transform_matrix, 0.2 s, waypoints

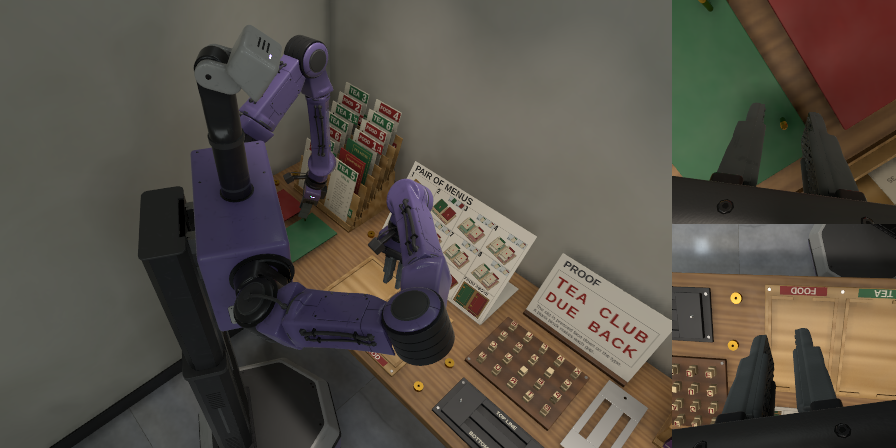R 360 -137 307, -14 -19 -97, -64 77 -6, 20. L 244 381 68, -30 8 -95, 26 97 0, 31. Base. Camera 67 -757 1177, 17 68 -72, 97 -24 0
right matrix: -0.758 -0.638 -0.137 0.360 -0.612 0.768 -0.187 -0.137 0.225 -0.058 -0.973 0.307; gripper: 0.020
left matrix: -0.918 0.259 -0.300 0.244 0.247 0.966 0.078 0.381 0.310 -0.002 -0.951 0.068; gripper: 0.031
base: 0.000 0.000 0.000

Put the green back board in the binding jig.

left matrix: -0.915 0.262 -0.306 0.246 0.250 0.965 0.079 0.382 0.316 -0.004 -0.949 0.041
